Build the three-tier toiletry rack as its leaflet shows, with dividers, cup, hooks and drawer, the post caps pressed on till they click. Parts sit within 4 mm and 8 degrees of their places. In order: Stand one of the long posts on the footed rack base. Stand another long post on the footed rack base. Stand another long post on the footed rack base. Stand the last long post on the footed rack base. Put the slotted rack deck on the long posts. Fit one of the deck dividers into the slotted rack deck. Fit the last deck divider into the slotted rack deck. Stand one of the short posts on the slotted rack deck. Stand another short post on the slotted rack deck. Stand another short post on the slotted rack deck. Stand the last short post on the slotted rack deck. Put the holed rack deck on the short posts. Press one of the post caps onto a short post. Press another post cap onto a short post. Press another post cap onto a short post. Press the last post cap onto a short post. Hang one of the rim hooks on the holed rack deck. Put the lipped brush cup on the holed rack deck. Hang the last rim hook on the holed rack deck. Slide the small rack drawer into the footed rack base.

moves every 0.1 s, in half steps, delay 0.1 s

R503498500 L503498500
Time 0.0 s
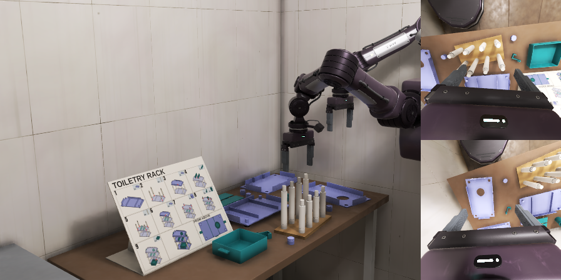C511 R624589731500600500420500440110e702491718 L571610664500600500420500440110e587519594

R503496500 L503494500
R504486499e496490501 L503486497e500486503
R504472499e496476501 L503474497e497474503
R504462499e494464500 L504462499e497464503
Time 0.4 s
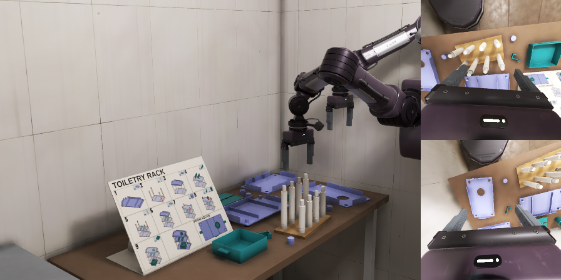C511 R624587731500600500420500440110e702490718 L570608663500600500420500440110e587518594

R503454500e496460498 L503452500e498456504
R503448500e496460498 L503446500e501454504
R503450500e497460500 L503450500e501456501
R503456497e496462501 L504456499e500458503
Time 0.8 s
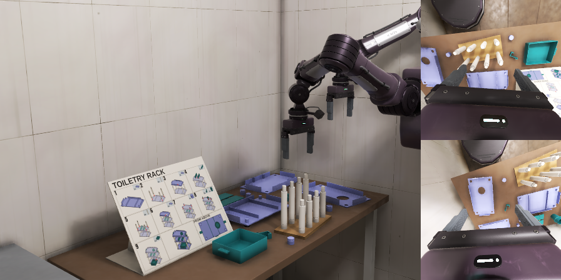C511 R624576731500600500420500440110e703481718 L571598664500600500420500440110e587509594

R503460497e494462500 L504458499e498458504
R503460500e494462500 L501458499e498458504
R503458500e496462501 L501458499e498460504
R504462499e494464502 L504462499e497460503
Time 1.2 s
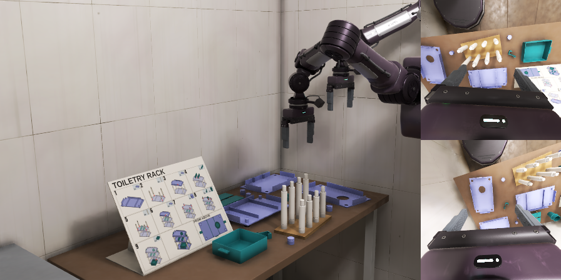C511 R624567731500600500420500440110e703472718 L570588663500600500420500440110e588500594

R504460499e496462501 L504458499e498460504
R503460500e494462500 L504458499e498460504
R503458500e494462500 L503458500e498460504
R504460499e496464501 L503462500e497460505
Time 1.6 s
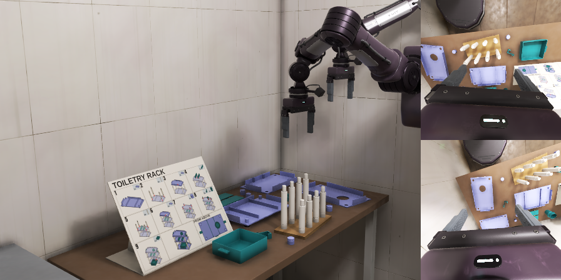C511 R624557731500600500420500440110e703461718 L571578664500600500420500440110e587489594

R504462499e496464501 L503462500e498460504
R504464499e494464502 L504462499e497462503
R503468500e491464502 L504466499e496462504
R503478500e490472504 L504476499e494470505
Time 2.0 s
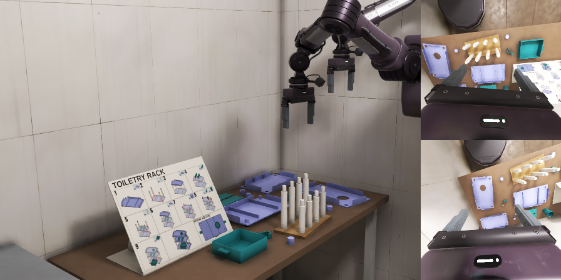C511 R624549731500600500420500440110e702452718 L571571664500600500420500440110e587480594

hold
L501498499
R504496499
hold
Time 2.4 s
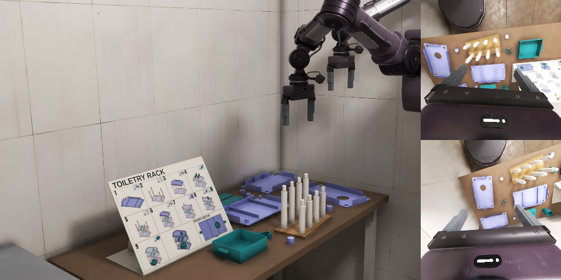C511 R624549731500600500420500440110e702451718 L570570664500600500420500440110e587479594

hold
R504498499
hold
L503498497
L503500497501498499500
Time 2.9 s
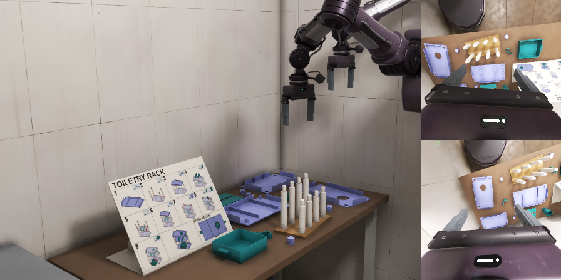C511 R624548731500600500420500440110e702450718 L571570663500600500420500440110e587479594

L504502496504496499500
L505502493506496498500
L506504492504496496500
L507506493506494495500
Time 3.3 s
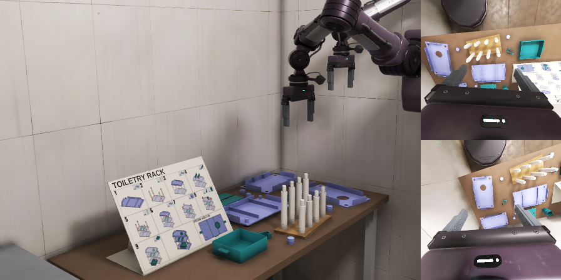C511 R624548731500600500420500440110e702450718 L571571663502600503422504438110e587482590

L509508495509494495500
L511510498509496495500
L516512500507496493500e497530484
L518514502509498492500e496540480
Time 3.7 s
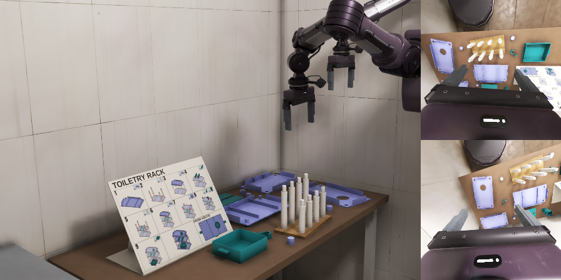C511 R624548731500600500420500440110e702450718 L572573662506599509424510436110e588486586

L524516508510498491500e494544481
L528516513512500489500e494546484
L533516519512502489500e491550490
L537516526512504489500e486556496
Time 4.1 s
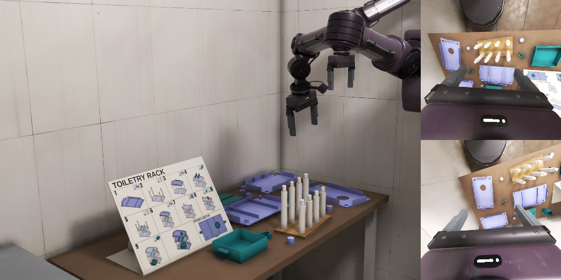C511 R624548731500600500420500440110e702451718 L577577664514597518426522436110e587498581

L541516531512508489500e484556500
L545516535512510489500e483554507
L549514540512512489500e481552517
L553510541510514491500e477548523
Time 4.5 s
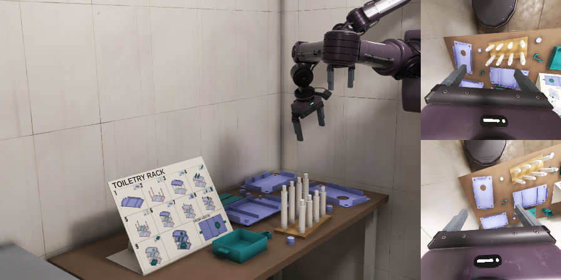C511 R624548731500600500420500440110e702450718 L586581672524594525425534443110e583509582

L556508542509518492500
L557504543509520495500
L556502542507522496500e474536540
Re491500502 L554500537507524499500e473522545
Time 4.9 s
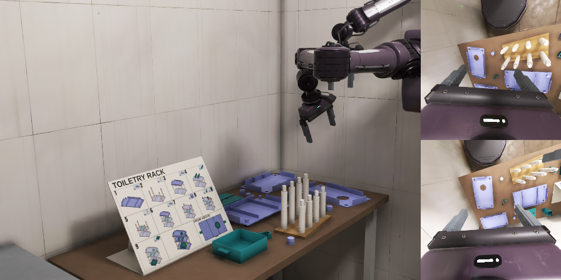C511 R624548731500600500420500440110e702450718 L597583681533590528420542457110e578518590

L552500534505524503500e473512548
Re496506501 L551498530504526504500e474504552
L547498523501526504500e474498555
L539500516500524508500e477488552
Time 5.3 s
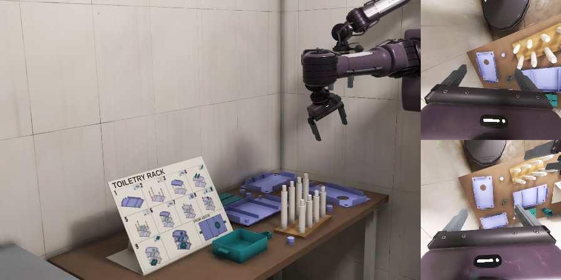C511 R624548731500600500420500440110e702450719 L607583688536590525413542473110e574519598

L532502512499524511500e480480550
L524500508498524513500e487476552
L517500501496522514500e487472546
L510502499496520517500e492466545
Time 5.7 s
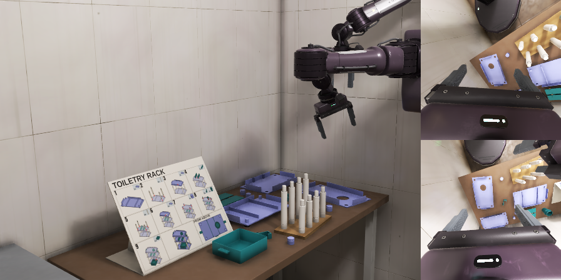C511 R624548731500600500420500440110e702450718 L614584691532593516406533492110e569514612

L504502496495518518500e495462545
L496502493493516517500e498462537
L492500491493514517500e500458530
L489500491495512518500e502462530
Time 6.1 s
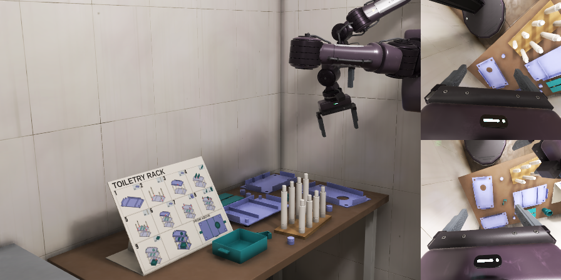C511 R624549731500600500420500440110e702451718 L613585690521597508402521504110e568505620

L485498489495510518500e504464526
L482498489495508515500e507466523
L482496492496508514500e506468516
L485496492495506512500e505470514
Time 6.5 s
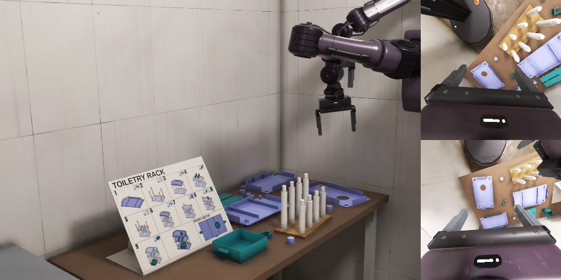C511 R624548731500600500420500440110e702450718 L609584688509600503401509510110e570497624

L486498491495504510500e506478513
L489498494497502508500e504482507
L493496495498502507500e504486507
L497496497498502504500
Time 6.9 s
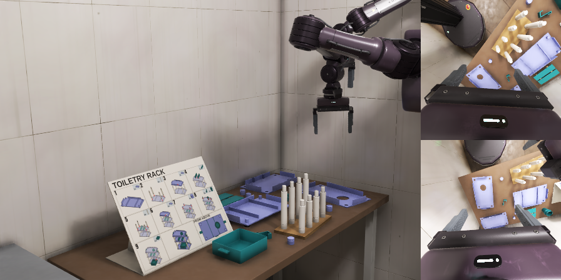C511 R624548731500600500420500440110e702451718 L606584687502600500401502513110e571493625

L500498497
hold
hold
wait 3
L507496499
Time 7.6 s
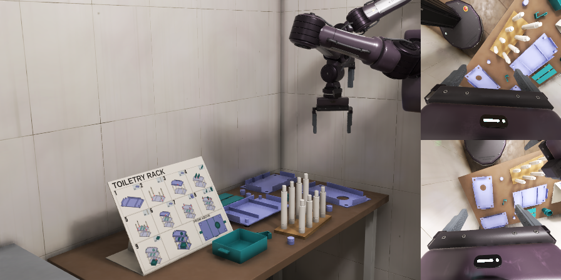C511 R624548731500600500420500440110e702451718 L605584686501600500401501514110e571493625

hold
hold
hold
B502502501
B507507505
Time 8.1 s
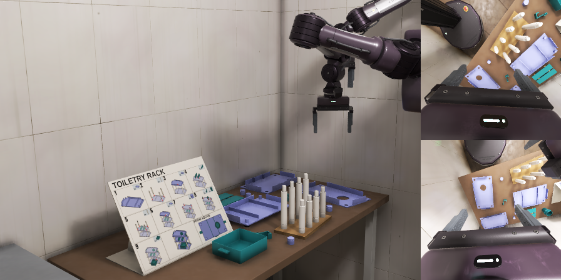C511 R624548731500600500420500440110e702451718 L606584686501600500401501514110e571492626

B514515510
L497502500500500500500 B522523514
B529531519
L490502498 B534537523
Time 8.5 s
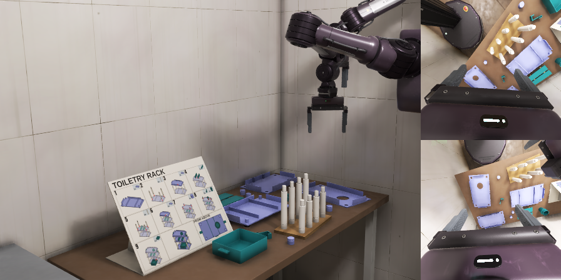C511 R615548730500600500422500438110e692451720 L598583685500600500401500511110e563492624

B539542526
B542545528
B543547529
B543547529
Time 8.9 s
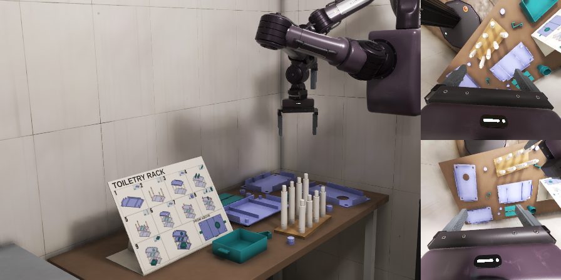C511 R578549725500600500428500431110e653451721 L565584678501600500400501502110e535492612

B543547529
B541544528
B537541525
B533536522
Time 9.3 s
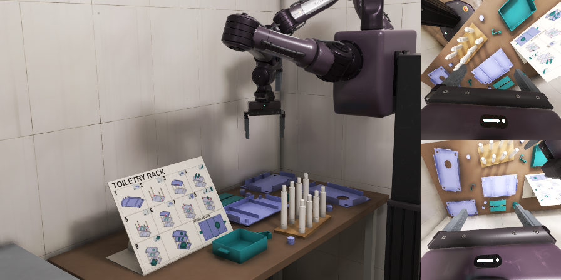C511 R544549716501600500434500425110e620451719 L535584668501600500400501493110e511492600

B528530519
B521522515
B514514509
B507507504
